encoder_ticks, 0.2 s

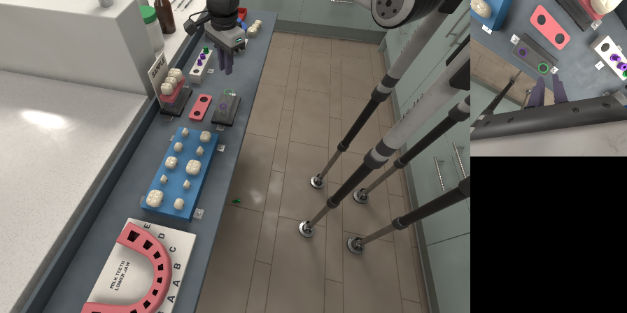R joints 39 90 -82 123 94 -96 -157, 616 154 991, 0 1 -100, 87 -49 0, 17. Torso joints 685. Base. Camera 378 669 1403, 21 -50 -84, -93 -37 -1
2492,3076,1111,3443,3120,957,265,17,685,0,0,2048

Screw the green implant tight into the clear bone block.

2484,3079,1123,3512,3137,955,361,57,684,0,0,2048
